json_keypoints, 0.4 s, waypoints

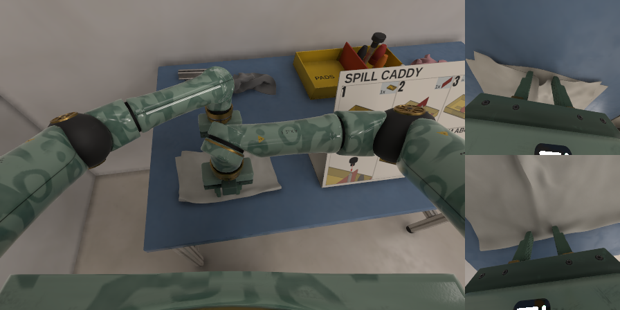R 348 11 22, -1 0 -100, 14 -99 0, 39. L 485 31 17, -17 -2 -99, 14 -99 -1, 38. Base. Head 0 57. Camera 125 0 543, 54 0 -84, 0 -100 0
{"right": {"points": [348.9, 11.3, 141.5, 343.5, 40.6, 21.6, 351.8, -18.1, 21.5]}, "left": {"points": [505.0, 32.6, 135.5, 488.7, 2.1, 17.0, 480.4, 59.6, 17.6]}, "base": [0.0, 0.0, 0.000], "head": [-0.001, 0.998]}

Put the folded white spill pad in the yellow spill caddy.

{"right": {"points": [348.7, 11.1, 139.3, 343.3, 40.6, 19.3, 351.6, -18.1, 19.2]}, "left": {"points": [504.8, 32.5, 133.0, 488.4, 2.0, 14.5, 480.2, 59.5, 15.0]}, "base": [0.1, 0.1, 0.000]}
